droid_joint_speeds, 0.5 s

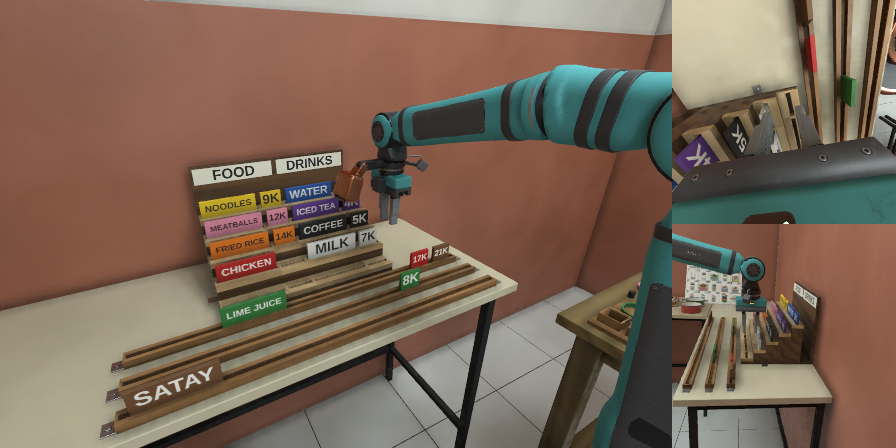R joints -19 1 100 0 79 -89, 631 193 130, 0 0 -100, -95 -30 0, 32. Base. Camera -137 458 463, 91 -15 -40, -17 -99 -2

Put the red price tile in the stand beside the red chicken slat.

[0.16, -0.13, 0.29, -0.01, -0.16, -0.14, 0.71, 0.000, 0.000, 0.000]
